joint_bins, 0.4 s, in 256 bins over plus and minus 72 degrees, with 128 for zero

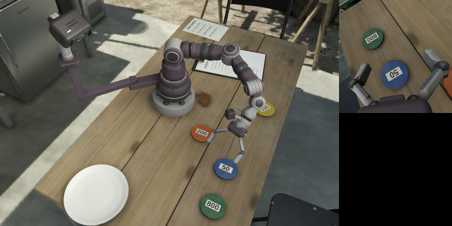R joints -64 82 -77 71 -42 49 -54, 338 48 95, 33 -68 -66, -90 -44 0, 92. Camera 743 -243 829, -63 19 -76, 30 96 -1

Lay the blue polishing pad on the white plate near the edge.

122 162 97 121 102 97 151 255
